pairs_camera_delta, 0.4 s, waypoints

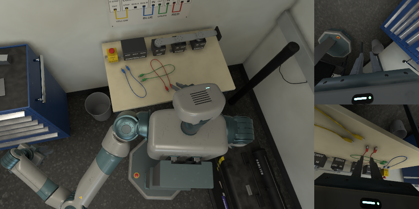R 123 -129 1467, -44 -37 82, -85 47 -25, 25. L -600 249 1195, 9 5 99, -85 -51 11, 25. Base. Camera 1395, 8 -35 -93

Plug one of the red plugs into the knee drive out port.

R: position x=-9 y=+12 z=+60 rotation rx=+0.0 ry=-0.1 rz=-0.9 | L: position x=+0 y=+0 z=+0 | base forward=+0 left=+0 turn_left=+0.0
